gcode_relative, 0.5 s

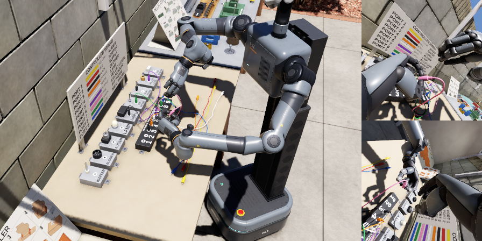R 545 -57 302, 46 -30 -84, 56 83 1, 25, tips 17 26 123, 25 68 125, 6 67 124, -13 40 67. L 556 -16 212, -55 -82 -11, -80 57 -18, 0, tips 16 -34 107, 25 -56 109, 6 -45 64, -14 -42 57. Base. Camera 1090 1214 1361, -32 -67 -66, -91 41 3

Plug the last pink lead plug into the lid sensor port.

T1 G91 G1 X-8.8 Y45.2 Z9.6 A-2.7 B-3.1 C-1.2 S25.6
T2 G91 G1 X-8.8 Y-9.0 Z11.3 A-7.3 B2.4 C-3.1 S0.0
T2 M100 (thumb) 0.9 0.0 0.1
